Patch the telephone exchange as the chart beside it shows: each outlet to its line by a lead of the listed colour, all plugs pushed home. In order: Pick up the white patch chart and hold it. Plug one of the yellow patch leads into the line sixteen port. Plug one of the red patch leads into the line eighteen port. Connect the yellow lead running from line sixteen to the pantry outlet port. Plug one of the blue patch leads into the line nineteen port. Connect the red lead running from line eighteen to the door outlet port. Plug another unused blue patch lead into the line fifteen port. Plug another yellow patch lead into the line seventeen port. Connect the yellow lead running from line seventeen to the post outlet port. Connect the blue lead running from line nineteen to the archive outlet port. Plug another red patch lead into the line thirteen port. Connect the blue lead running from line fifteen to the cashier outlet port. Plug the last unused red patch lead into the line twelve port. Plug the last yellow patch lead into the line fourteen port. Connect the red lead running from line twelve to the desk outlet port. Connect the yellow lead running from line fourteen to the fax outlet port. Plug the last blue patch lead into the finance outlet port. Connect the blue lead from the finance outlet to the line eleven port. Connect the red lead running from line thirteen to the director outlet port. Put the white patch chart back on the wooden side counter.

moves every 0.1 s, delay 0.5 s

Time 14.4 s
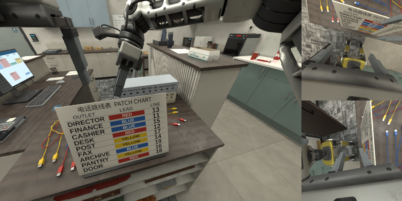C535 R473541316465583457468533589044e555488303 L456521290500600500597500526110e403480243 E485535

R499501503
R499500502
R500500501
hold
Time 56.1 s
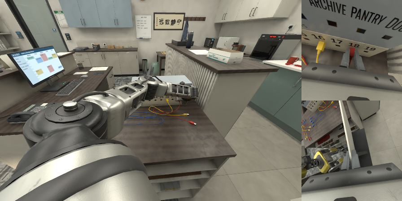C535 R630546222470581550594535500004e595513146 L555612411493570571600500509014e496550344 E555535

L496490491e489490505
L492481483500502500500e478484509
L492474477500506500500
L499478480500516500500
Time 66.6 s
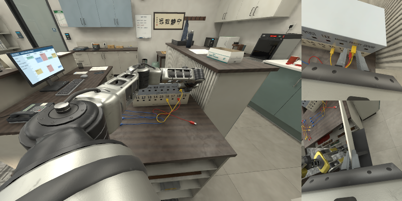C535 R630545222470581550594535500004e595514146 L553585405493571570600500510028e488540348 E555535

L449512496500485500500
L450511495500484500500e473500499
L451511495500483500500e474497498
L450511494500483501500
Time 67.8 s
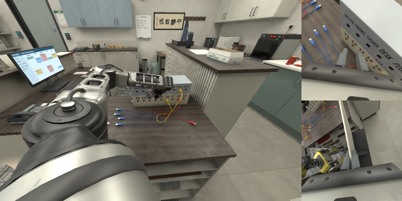C535 R630546222470581550594534500004e595514146 L493595396451570551572500570028e454540348 E555535

L453512498500490500500
L452512502500492500500
L453513507500492500500
L458519509500492500500
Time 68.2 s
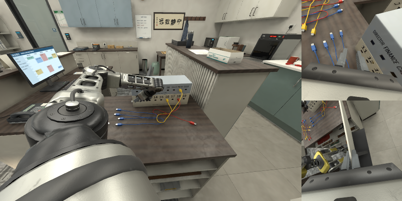C535 R630546222470581550594535500004e595514146 L474600392438569536550500587028e446540345 E555535

L466523509500493500500
L481520506500496500500
L494515503
L499509501500500500500
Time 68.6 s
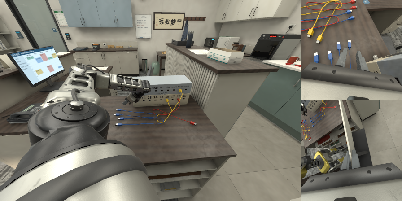C535 R630546222470581550594535500004e595514146 L456604392433569527537500593028e436539341 E555535

L500504500
hold
hold
hold
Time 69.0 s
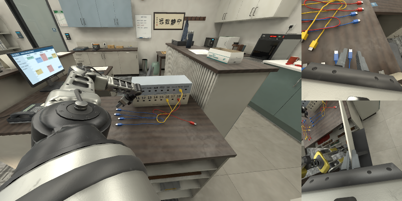C535 R630546222470582550594535500004e595514146 L441613395431569520527500596028e435539340 E555535

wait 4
L500504500500500500497
L500509500500500499497
L500515500
L500518501499500499500
L501516501
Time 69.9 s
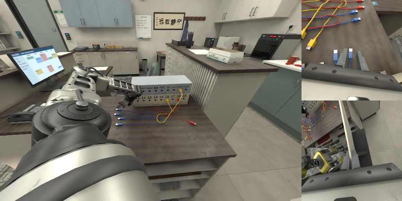C535 R630546222470581550594535500004e595514146 L441616396431569520527500596028e436540341 E555535

L500511500
L500506499
L500503500
hold
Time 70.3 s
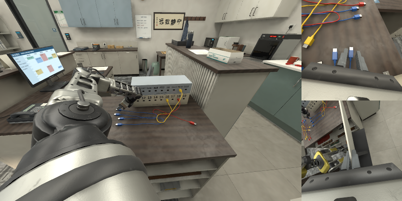C535 R630546222470581550594535500004e595514146 L441620396431570520527500596025e437541342 E555535

hold
L500501500500500500475
hold
hold
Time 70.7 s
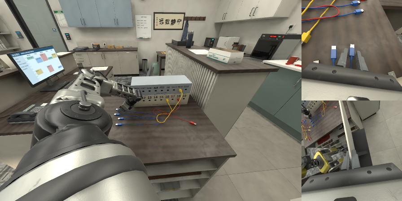C535 R630546222470581550594535500004e595514146 L442624396431570519527500596025e439543343 E555535

hold
L500500500
L499494499
L499484498
L498469496
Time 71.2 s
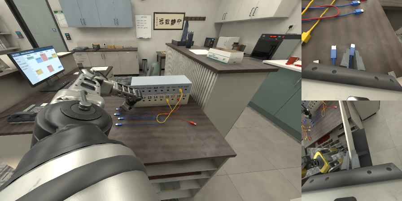C535 R630546222470581550594535500004e595514146 L442624396431570519527500596014e440543343 E555535

L501458494500501500500
L513456494500503500500
L526461495500506500500
L535473501500510500500
L541484506500514501500
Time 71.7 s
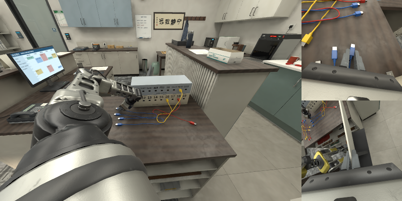C535 R630546222470582550594535500004e595514146 L441621395432570519527500596014e438542342 E555535

L547489507500515501500
L551489505500514500500e523504512
L553489504500514500500e526502513
L553489504500515500500
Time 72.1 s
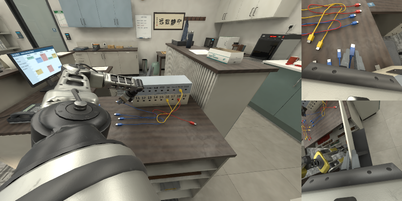C535 R630546222470581550594534500004e595514146 L447603393433571523533500595014e432537339 E555535

L552489504500515500500
L552490503500514500500
L553490503500514499500
L553490502500515499500
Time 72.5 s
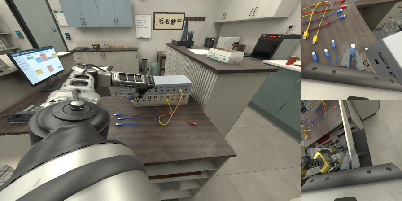C535 R630546222470581550594534500004e595514146 L467597395439570537552500586014e439539343 E555535

L552490501500515500500
L552490501500515500500
L553491500500514500500e532498502
L553490499500514500500e534495501
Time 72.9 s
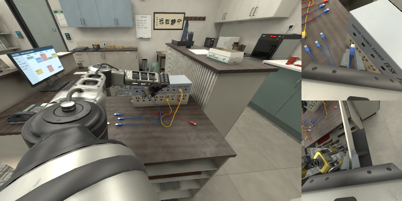C535 R630546222470582550594535500004e595514146 L488592397447570548568500574014e452540347 E555535

L552490498500514500500
L552490497500513499500
L552490496500512499500
L552490496500513500500
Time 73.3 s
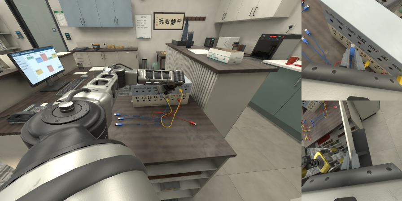C535 R630546222470581550594535500004e595514146 L514587397461571559584500554014e465541349 E555535

L551492496500514500500
L547496497500514499500e529495492
L538507500501511499500
L528518503501507500500
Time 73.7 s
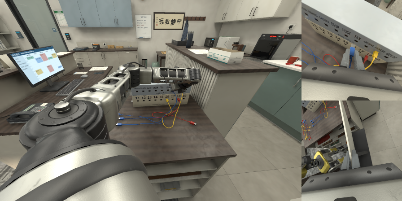C535 R630546222470581550594535500004e595514146 L538583397474571566593500536014e481539349 E555535

L516528506500504500500
L505534509500503499500
L499536511
L497536511
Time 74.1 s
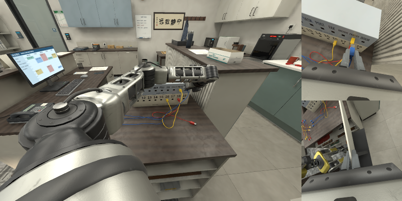C535 R630546222470581550594535500004e595514146 L560580395488571569599500517014e496538346 E555535

L496535510
L496534509
L497526507
L498517505
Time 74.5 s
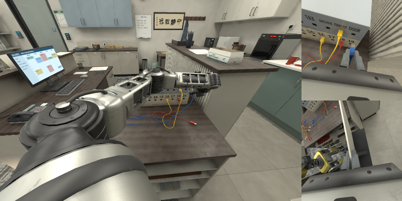C535 R630546222470581550594535500004e595514146 L569591397494571570600500509014e502543342 E555535

L499509503
hold
L500501500
hold
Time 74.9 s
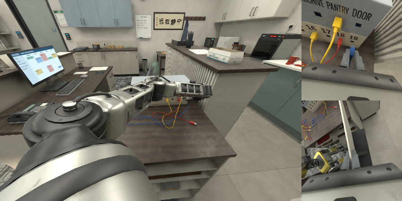C535 R630546222470582550594535500004e595514146 L567607402494571570600500509014e504551340 E555535

hold
hold
hold
hold
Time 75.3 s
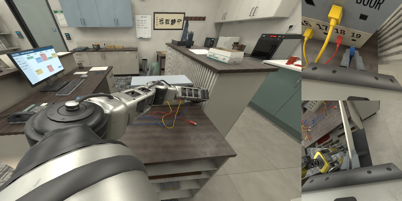C535 R630546222470581550594535500004e595514146 L567612404494571571600499508014e505553339 E555535

hold
L499500502
L499500504500500501500
L499500505501500501500
L499500505
L499500506501500500500
L499500506
L499500505
L499500505
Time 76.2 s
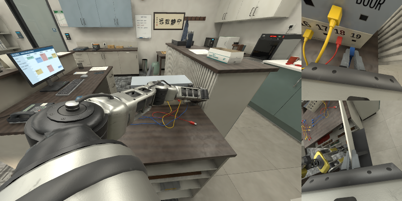C535 R630546222470582550594535500004e595514146 L567612404494571570600500508014e506553338 E555535

L500500506
L499500507
L498500508
L498501509
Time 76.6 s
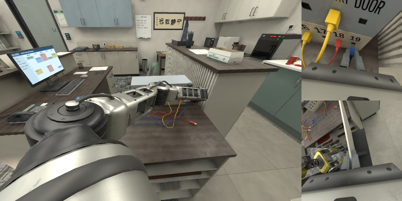C535 R630546222470581550594535500004e595514146 L567612407494570572600500508014e507554337 E555535

L498501509
L498501511
L498501513
L498501514
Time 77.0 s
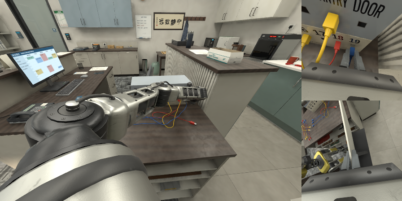C535 R630546222470581550594534500004e595514146 L567612409494570571600500509014e509554337 E555535

L497501514
hold
hold
L498501506
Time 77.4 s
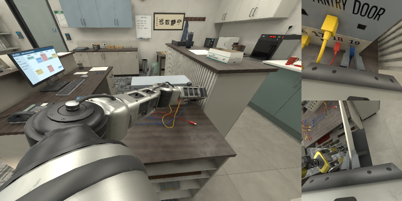C535 R630546222470581550594534500004e595514147 L567612410493571571600501509014e511554336 E555535

L499501502502501500514
L499500501
hold
hold
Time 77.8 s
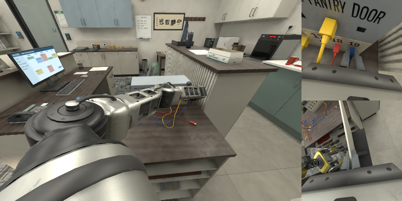C535 R630546222470581550594534500004e595514147 L567612411493571570600501509014e512554335 E555535

L500499500
L499494497e494493505
L499486493
L500473486
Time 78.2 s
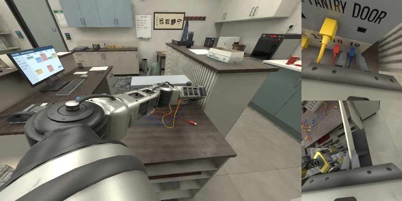C535 R630546222470582550594535500004e595514146 L566612411494570571600501508028e510554335 E555535

L500463481500501500500
L501460479499510500500
L502463479498520500500e460479519
L502473479498527500500e456484516
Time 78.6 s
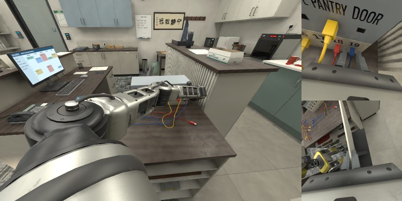C535 R630546222470581550594534500004e595514146 L566610410494570572600501508028e509553336 E555535

L502485480498531500500e457490512
L503494482498532500500e461493508
L503500483498533501500
L503503483498533501500
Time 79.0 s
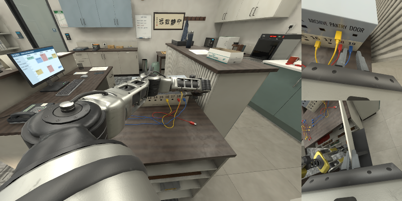C535 R630546222470581550594535500004e595514146 L567595402502570571600501497028e499546343 E555535

L503506483498532501500
L502509482499532501500
L502511481499533501500
L501512481499533502500
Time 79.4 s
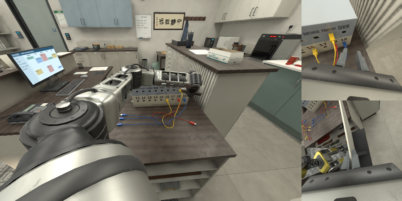C535 R630546222470581550594535500004e595514146 L568589393533572561588500453028e481541349 E555535

L500512481499533502500
L500513480499533502500
L500513480500533502500
L500512481500533502500
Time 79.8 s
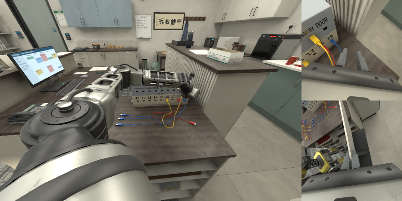C535 R630546222470581550594535500004e595514146 L569592385556574537555500416028e469541350 E555535

L499511482500533502500
L498510484501533501500
L498512484501531501500e524506498
L499523482501524501500
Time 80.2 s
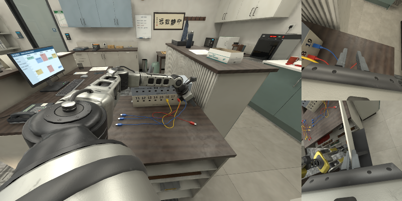C535 R630546222470581550594535500004e595514146 L569598377565576505508500400028e466543349 E555535

L500531482501516501500
L498528488
L499518496500502500500
L500509500
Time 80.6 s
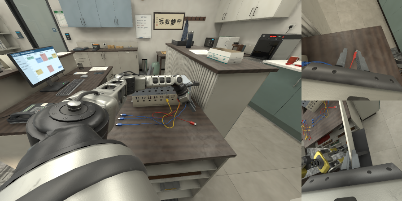C535 R630546222470581550594535500004e595514146 L568603369558577474460500408028e473548349 E555535

L500504500
L500501500
hold
hold
